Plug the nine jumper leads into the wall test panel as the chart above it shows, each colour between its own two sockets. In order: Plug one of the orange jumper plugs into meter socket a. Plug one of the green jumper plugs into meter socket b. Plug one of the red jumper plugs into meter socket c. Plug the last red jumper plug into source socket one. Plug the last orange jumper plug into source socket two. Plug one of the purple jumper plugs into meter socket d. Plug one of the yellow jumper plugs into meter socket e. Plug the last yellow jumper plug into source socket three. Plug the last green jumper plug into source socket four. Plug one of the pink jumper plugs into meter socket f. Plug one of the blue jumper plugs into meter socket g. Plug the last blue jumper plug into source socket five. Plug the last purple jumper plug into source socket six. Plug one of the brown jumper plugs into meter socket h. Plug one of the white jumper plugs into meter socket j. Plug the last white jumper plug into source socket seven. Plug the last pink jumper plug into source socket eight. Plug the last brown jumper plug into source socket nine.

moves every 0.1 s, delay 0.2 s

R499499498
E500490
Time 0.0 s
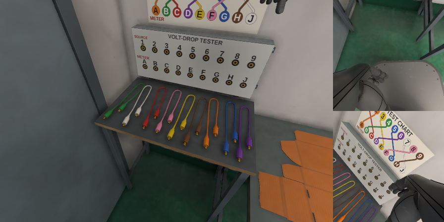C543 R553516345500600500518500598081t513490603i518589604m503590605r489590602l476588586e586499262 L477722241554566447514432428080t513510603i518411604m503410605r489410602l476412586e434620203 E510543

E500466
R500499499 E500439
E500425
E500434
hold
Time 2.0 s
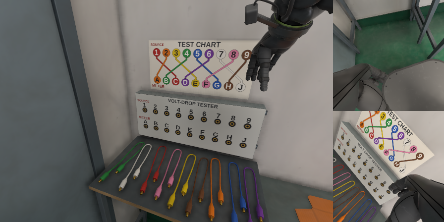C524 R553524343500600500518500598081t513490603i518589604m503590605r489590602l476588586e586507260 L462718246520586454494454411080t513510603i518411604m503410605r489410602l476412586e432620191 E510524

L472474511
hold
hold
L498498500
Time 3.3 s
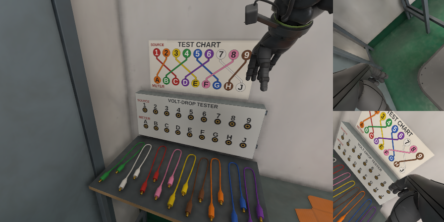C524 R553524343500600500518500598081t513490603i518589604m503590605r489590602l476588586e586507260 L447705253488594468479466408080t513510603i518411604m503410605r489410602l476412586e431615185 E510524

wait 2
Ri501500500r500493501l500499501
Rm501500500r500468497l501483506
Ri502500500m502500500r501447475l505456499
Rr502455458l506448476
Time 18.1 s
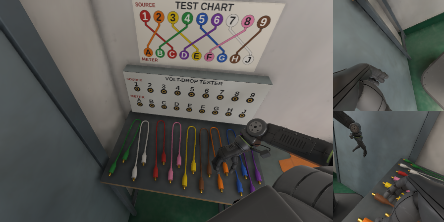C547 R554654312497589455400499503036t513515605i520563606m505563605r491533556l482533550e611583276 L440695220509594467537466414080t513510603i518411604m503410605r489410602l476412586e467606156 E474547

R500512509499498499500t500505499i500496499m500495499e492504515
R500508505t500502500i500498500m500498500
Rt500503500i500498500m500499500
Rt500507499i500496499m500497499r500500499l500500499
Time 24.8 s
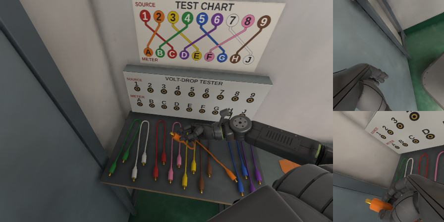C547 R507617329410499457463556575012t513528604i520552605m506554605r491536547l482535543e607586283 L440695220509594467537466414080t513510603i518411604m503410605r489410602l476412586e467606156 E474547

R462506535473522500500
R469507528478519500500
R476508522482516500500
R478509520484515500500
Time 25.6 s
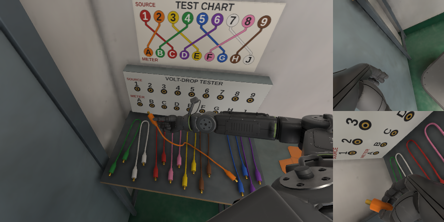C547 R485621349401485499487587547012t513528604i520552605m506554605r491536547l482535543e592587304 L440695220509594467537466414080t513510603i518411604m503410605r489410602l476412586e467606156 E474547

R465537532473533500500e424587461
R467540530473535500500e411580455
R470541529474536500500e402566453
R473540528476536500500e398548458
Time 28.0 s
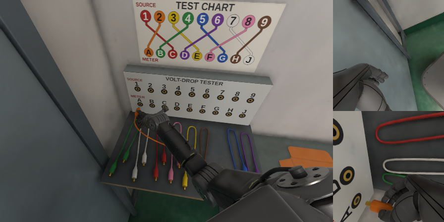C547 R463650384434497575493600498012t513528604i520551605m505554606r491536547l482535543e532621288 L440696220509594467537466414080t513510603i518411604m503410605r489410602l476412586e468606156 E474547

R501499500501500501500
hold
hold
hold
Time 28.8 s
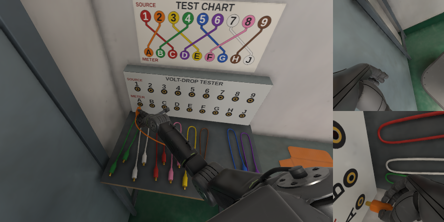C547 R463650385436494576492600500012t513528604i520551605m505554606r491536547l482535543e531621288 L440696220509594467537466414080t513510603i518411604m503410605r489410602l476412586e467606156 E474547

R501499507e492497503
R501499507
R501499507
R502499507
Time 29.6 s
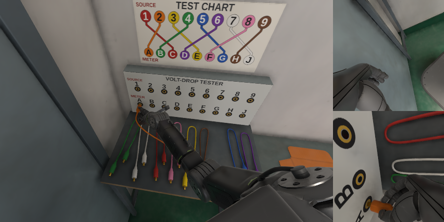C547 R464650389436494577493600501012t513528604i520551605m504554606r491536547l482535543e529620291 L441696220509594467537466414080t513510603i518411604m503410605r489410602l476412586e468606157 E474547

Rt503524490i498489496m500486494
Rt503525489i498488496
R501499502t504529485i498486494m500483492
R501499505t505535480i498483492m500480490
R502498509m499480490
R502498512
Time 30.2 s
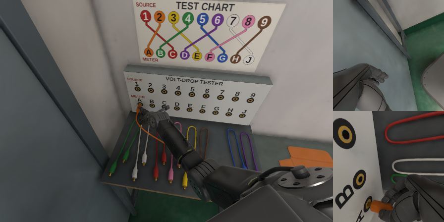C547 R464650390436494577493600501011t513529604i519550605m505554605r491536547l482535543e528619291 L441696220509594467537466414080t513510603i518411604m503410605r489410602l476412586e468606157 E474547

R502498514t505533482i496485494
R502498515t504532483i495486494m499480490
R502497517t504530485i495487495m498481491
R502497518t504527487i496489496m498482492
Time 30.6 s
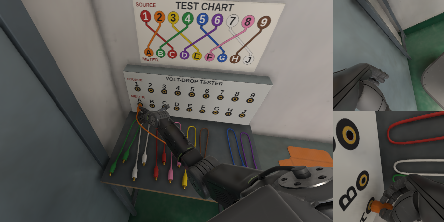C547 R464650392436495577493600501009t513530604i522548604m506554606r491536547l482535543e528618294 L440696220509594467537466414080t513510603i518411604m503410605r489410602l476412586e468606157 E474547

R501497518t505525489i497489496m498483492
R500498515t505524490i497490496m500483493
Rt506523491m500484493
R499498507
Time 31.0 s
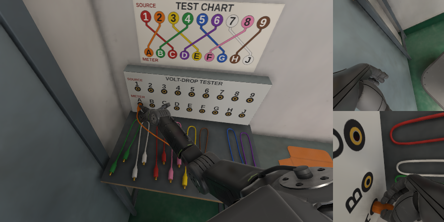C547 R465650394436495577493600501010t509530603i520548604m504555606r491536547l482535543e528617297 L440696221509594467537466414080t513510603i518411604m503410605r489410602l476412586e467606158 E474547

R498498501t507523491
R497499497
R497499493
hold
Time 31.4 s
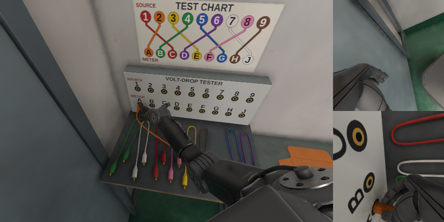C547 R465650394436495577493600501010t508529604i519549604m505555606r491536547l482535543e528617295 L440696220509594467537466414080t513510603i518411604m503410605r489410602l476412586e467606157 E474547

hold
Rt505522491i499491497
hold
hold
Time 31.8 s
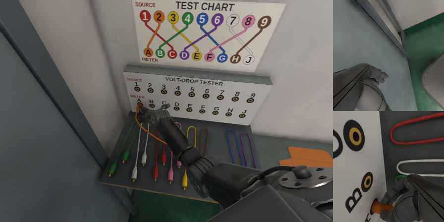C547 R464650392437494577493600501010t510529604i519548604m506555607r491536547l482535543e528618292 L440696220509594466537466414080t513510603i518411604m503410605r489410602l476412586e467606156 E474547

Rt503520492i498492497m499485494
Rt502515495i499495498m499489496
Rt501505499i500498500m500496499
Rt500499500i500501500m500500499
Rt500499500m500501500
Rt500498499i500502499m500501499
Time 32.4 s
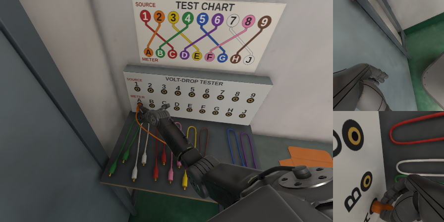C547 R464650392437494577493600502011t511528604i520549605m506556607r491536547l482535543e528618292 L440696220509594466537466414080t513510603i518411604m503410605r489410602l476412586e467606156 E474547

Rt500498500i500503500m500502500
Rt500494500i500507500m500505499r500499501l500500501
Rt501492501i500511501m499505499r500498503l500499503
Ri499509500m499502498r500499505
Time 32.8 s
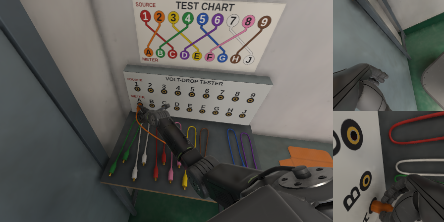C547 R464650392437494577493600501017t511526604i521552605m506558607r491536547l482535543e528618292 L440696220509594467537466414080t513510603i518411604m503410605r489410602l476412586e467606156 E474547

Ri499504500m499499499l501499504
Rt501499500r500500502l500500503
Rr500500502
R502499498
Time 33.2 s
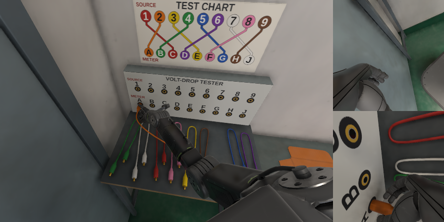C547 R464650392437494577493600501029t512519605i520561605m505561605r491534552l482534547e528618292 L440696220509594467537466414080t513510603i518411604m503410605r489410602l476412586e468606156 E474547

R508499495r500500502l500500501
R516499492r500500502
R530497488e528513486
R543494485501498500500
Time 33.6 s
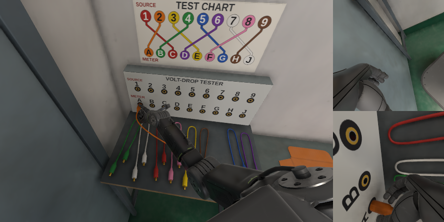C547 R466650391437494577493600501029t512519605i520561605m505561605r491534554l481534549e529619291 L441696220509594466537466414080t513510603i518411604m503410605r489410602l476412586e468606156 E474547

R552490485505490496500r500500501
R555486486511480491500e570502498
R556484488517471487500e580491507
R555482489520466486500
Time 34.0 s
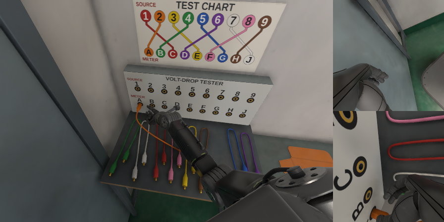C547 R480647387431494572496600504029t512519605i520561605m505560605r491534555l481534549e544623288 L441695220509594467537466414080t513510603i518411604m503410605r489410602l476412586e468606156 E474547

R551481487523464486500
R546481485524464486500
R538482481526464487500
R529482477527464487500
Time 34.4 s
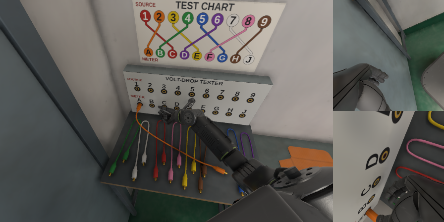C547 R494642382409494542505596526029t512519605i520560605m505560605r491534555l481534549e567617291 L440695220509594466537466414080t513510603i518411604m503410605r489410602l476412586e467606156 E474547

R519483472528465488500
R509485468529465489500
R499487463530466490500
R491488459530466490500
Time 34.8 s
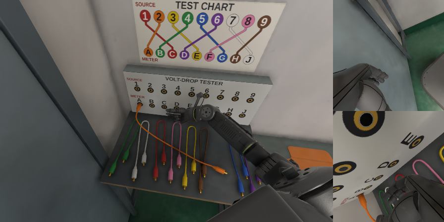C547 R501638373400500506503584554029t512519605i520560605m505560605r491534555l481534549e579611291 L440695220509594466537466414080t513510603i518411604m503410605r489410602l476412586e467606156 E474547

R482489455531466490500
R476491453530466490500
R471493452530467491500
R468495454530467491500
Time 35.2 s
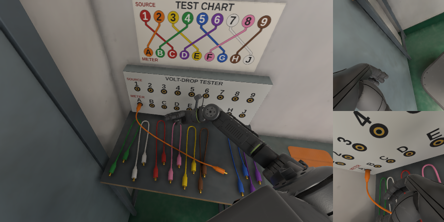C547 R497635359405515473488563576029t512519605i520560605m505560605r491534555l481534549e582610289 L440695220509594466537466414080t513510603i518411604m503410605r489410602l476412586e467606156 E474547

R465497456530467492500
R463499458530466492500
R461502460529466492500
R460504462529466492500
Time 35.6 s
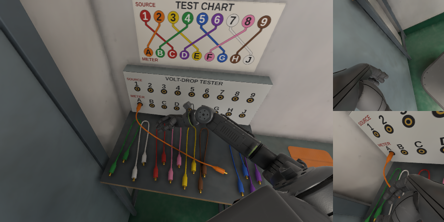C547 R488634345421536450464540585029t512519605i520560605m505560605r491534555l481534549e581610290 L440695220509594467537466414080t513510603i518411604m503410605r489410602l476412586e467606156 E474547

R458506465529465493500
R457508467528465493500
R455511470527464494500
R454513473526464494500
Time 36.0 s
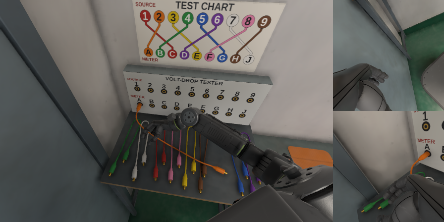C547 R476637333446558440437519575029t512519605i520560605m505560605r491534555l481534549e573612295 L440695220509594467537466414080t513510603i518411604m503410605r489410602l476412586e467606156 E474547

R453516479525463495500
R452519484525462496500
R452522491524462498500
R452526497522463499500
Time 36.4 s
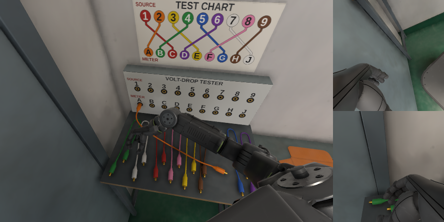C547 R463643326473577442413506549029t512519605i520560605m505560605r491534555l481534549e559612302 L440695220509594467537466414080t513510603i518411604m503410605r489410602l476412586e467606156 E474547

R451531506516472499500
R451534513510482499500
R457533516
R466528516503497500500
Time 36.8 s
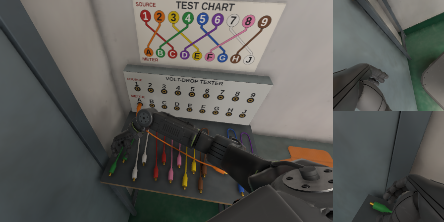C547 R448652327492587451402501518029t512519605i520560605m505560605r491534555l481534549e538609307 L440695220509594466537466414080t513510603i518411604m503410605r489410602l476412586e468606156 E474547

R478519511
hold
hold
hold
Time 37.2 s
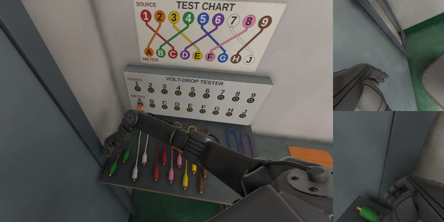C547 R440659332494588453401500514029t512519605i520560605m505560605r491534555l481534549e523605307 L441695220509594467537466414080t513510603i518411604m503410605r489410602l476412586e468606156 E474547

hold
hold
hold
hold
R501507496501502500500
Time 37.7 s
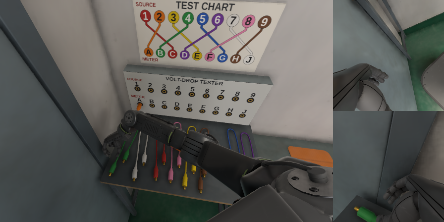C547 R439660332493588453401500515029t512519605i520560605m505560605r491534555l481534549e523605307 L441695220509594467537466414080t513510603i518411604m503410605r489410602l476412586e468606156 E474547

R500516491501504500500
R500525487502505500500
R499529484502505500500
R499529484
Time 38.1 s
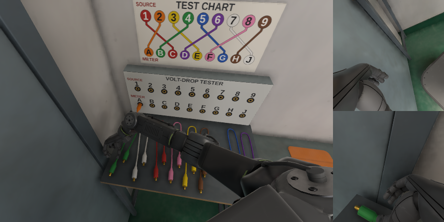C547 R439664330492589454402500518029t512519605i520560605m505560605r491534555l481534549e523607305 L441695220509594466537466414080t513510603i518411604m503410605r489410602l476412586e468606156 E474547

R499526486
R499521489
R499516491
hold
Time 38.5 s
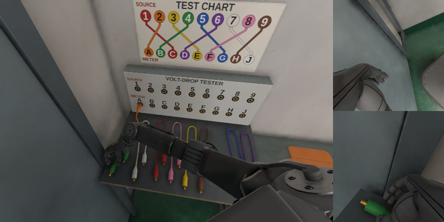C547 R439672326491589456402500521029t512519605i520560605m505560605r491534555l481534549e523610302 L441695220509594467537466414080t513510603i518411604m503410605r489410602l476412586e468606156 E474547

hold
R501501498
hold
hold
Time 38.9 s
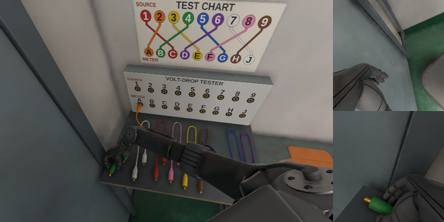C547 R438675325490589456402500521029t512519605i520560605m505560605r491534555l481534549e522611301 L441695220509594467537466414080t513510603i518411604m503410605r489410602l476412586e468606156 E474547

Rt500504500i500498500m500497500l501499501
Rt500506500i500493500m500492500
Ri500489500m500489500
Rt500505500m500495500
Rt500501500i500498500m500500499
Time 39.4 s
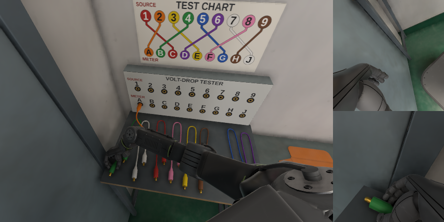C547 R438675325490589456402500521019t512523605i520554605m505554605r491534556l482533550e522611301 L441695220509594467537466414080t513510603i518411604m503410605r489410602l476412586e468606156 E474547

Rt501508498m500498499r500500499
Rt501513496i499498499m500495498r500500497l500500498
Rt501514496i499495498m500494498
Rt501510497i499495498l501500498
